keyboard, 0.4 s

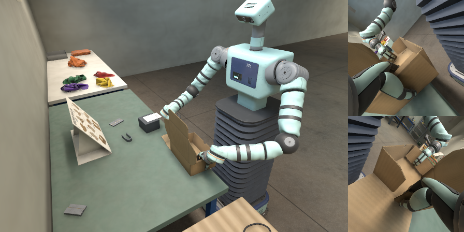R -8 770 1000, 0 100 0, 43 0 -90, 0, tips 11 35 104, 17 43 104, 2 47 105. L 126 767 802, -5 99 9, 46 10 -88, 35, tips 13 -19 106, 18 -67 104, 4 -67 105. Base. Camera 1576, -2 50 87, 100 4 0

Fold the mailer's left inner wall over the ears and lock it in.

L> w1 k10 l5 x15
